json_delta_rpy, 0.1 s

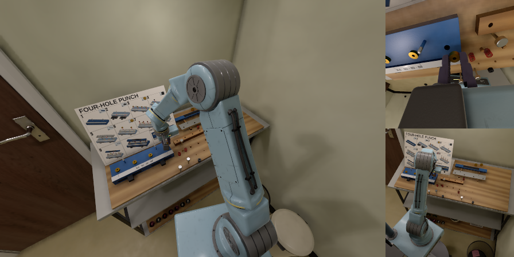R 484 220 85, 0 0 -100, 34 -94 0, 17. Head -12 45. Camera 20 169 641, 69 -14 -71, -20 -98 0

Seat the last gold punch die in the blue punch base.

{"arm": {"position": {"x": -0.7, "y": 3.2, "z": -2.1}, "rotation": {"roll": 0.0, "pitch": 0.2, "yaw": -0.1}, "grip": 0.00}}
